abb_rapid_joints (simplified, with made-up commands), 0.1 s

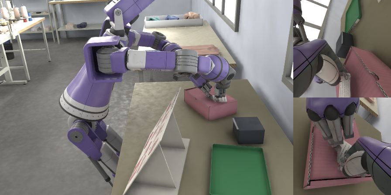R joints 116 14 -119 64 133 -43 -55, 568 14 876, -1 -9 -100, 11 99 -9, 0, tips 23 64 107, 21 44 64, 6 40 64, -10 38 59. L joints 92 50 -92 115 26 -29 9, 523 47 908, 60 -5 -80, -19 96 -20, 0, tips 14 -37 124, 18 -45 124, 6 -45 62, -10 -44 55. Torso joints 439. Base. Camera 246 -1370 1579, -3 90 -43, 100 1 -5
T_ROB_R: MoveAbsJ [115.9,14.2,-118.7,63.7,132.8,-42.7,-55.1], v10, fine, tool0;
T_ROB_R: g_MoveTo 0.0;
T_ROB_R: Set_thumb [23.3,63.6,106.6];
T_ROB_R: Set_index [21.0,43.6,63.6];
T_ROB_R: Set_middle [5.6,40.1,64.2];
T_ROB_R: Set_ring [-9.7,37.7,59.0];
T_ROB_L: MoveAbsJ [92.3,49.7,-92.1,115.3,26.1,-28.5,8.8], v10, fine, tool0;
T_ROB_L: g_MoveTo 0.0;
T_ROB_L: Set_thumb [14.0,-37.4,123.6];
T_ROB_L: Set_index [17.8,-45.5,123.7];
T_ROB_L: Set_middle [6.4,-44.9,62.2];
T_ROB_L: Set_ring [-9.9,-43.5,55.3];
Set_torso [439.4];
Set_base [0.0,0.0,0.0];

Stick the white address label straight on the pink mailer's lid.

T_ROB_R: MoveAbsJ [116.0,13.8,-119.6,64.0,131.9,-42.5,-54.1], v50, fine, tool0;
T_ROB_R: Set_thumb [21.3,55.0,115.6];
T_ROB_R: Set_index [20.9,41.5,64.2];
T_ROB_R: Set_middle [5.6,39.3,64.7];
T_ROB_R: Set_ring [-9.7,37.8,59.0];
T_ROB_L: MoveAbsJ [92.6,49.9,-91.8,116.1,26.0,-28.9,8.9], v40, fine, tool0;
T_ROB_L: Set_thumb [24.7,-69.4,106.6];
T_ROB_L: Set_index [22.8,-21.4,109.7];
T_ROB_L: Set_middle [6.3,-45.0,62.1];
T_ROB_L: Set_ring [-9.9,-43.1,55.7];
Set_base [0.0,0.1,0.0];
